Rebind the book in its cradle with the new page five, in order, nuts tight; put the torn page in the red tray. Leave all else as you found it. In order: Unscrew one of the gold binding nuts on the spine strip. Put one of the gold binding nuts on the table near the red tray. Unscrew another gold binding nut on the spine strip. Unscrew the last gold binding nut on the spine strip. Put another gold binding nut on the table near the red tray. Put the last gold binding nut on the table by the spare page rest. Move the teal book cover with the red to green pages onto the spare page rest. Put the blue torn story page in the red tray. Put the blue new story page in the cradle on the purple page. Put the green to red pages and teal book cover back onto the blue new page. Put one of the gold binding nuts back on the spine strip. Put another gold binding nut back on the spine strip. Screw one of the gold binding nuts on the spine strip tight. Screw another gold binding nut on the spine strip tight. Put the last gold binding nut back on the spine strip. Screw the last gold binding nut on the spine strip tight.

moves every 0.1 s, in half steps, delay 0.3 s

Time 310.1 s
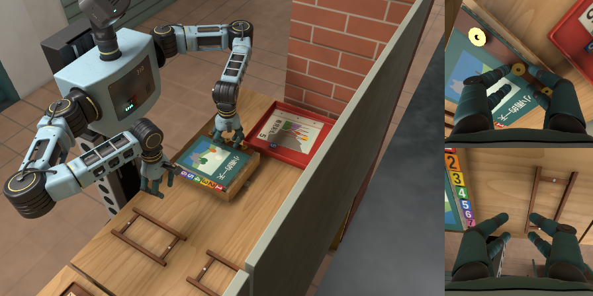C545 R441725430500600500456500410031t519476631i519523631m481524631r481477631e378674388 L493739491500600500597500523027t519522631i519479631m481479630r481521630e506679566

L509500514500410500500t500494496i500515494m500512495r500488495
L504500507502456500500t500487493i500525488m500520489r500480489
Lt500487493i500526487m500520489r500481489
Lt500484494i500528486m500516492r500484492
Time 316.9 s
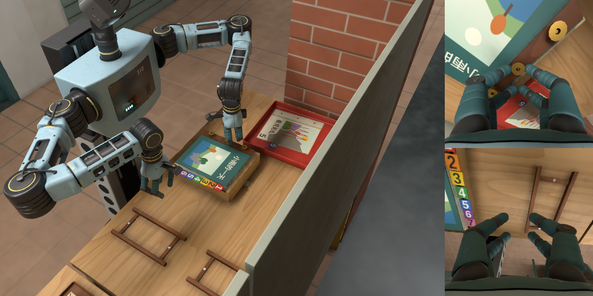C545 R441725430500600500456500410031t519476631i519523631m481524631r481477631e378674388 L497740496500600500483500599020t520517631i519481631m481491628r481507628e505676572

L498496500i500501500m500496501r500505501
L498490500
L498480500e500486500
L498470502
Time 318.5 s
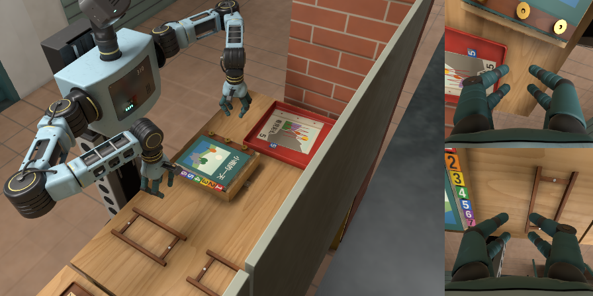C545 R441725430500600500456500410031t519476631i519523631m481524631r481477631e378674388 L500727521500600499401500517030t519523631i519477631m481477631r481523631e494673597

L500496518502466500500
L500498508
hold
hold
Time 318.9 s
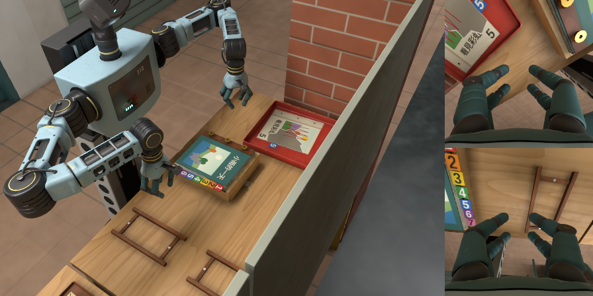C545 R441725431500600500456500410031t519476631i519523631m481524631r481477631e378674388 L501725530500600499407500464030t519523631i519477631m481477631r481523631e487674606

hold
hold
hold
hold
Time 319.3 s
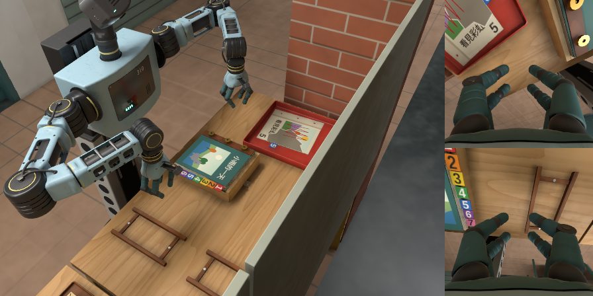C545 R441725430500600500456500410031t519476631i519523631m481524631r481477631e378674388 L502725531500600499409500458030t519523631i519477631m481477631r481523631e487674607

hold
hold
hold
hold
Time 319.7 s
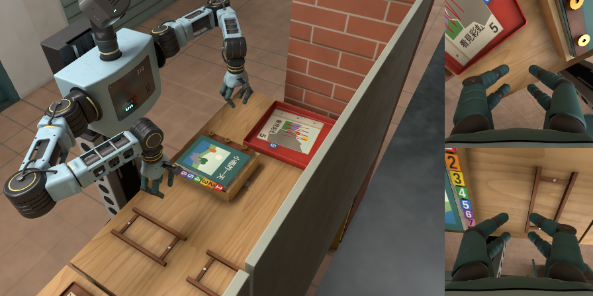C545 R441725430500600500456500410031t519476631i519523631m481524631r481477631e378674388 L501725531500600500409500458030t519523631i519477631m481477631r481523631e487674606

hold
hold
hold
hold
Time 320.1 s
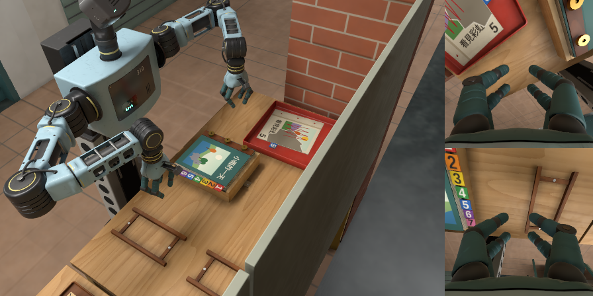C545 R441725430500600500456500410031t519476631i519523631m481524631r481477631e378674388 L501725531500600500409500458030t519523631i519477631m481477631r481523631e487674606

done
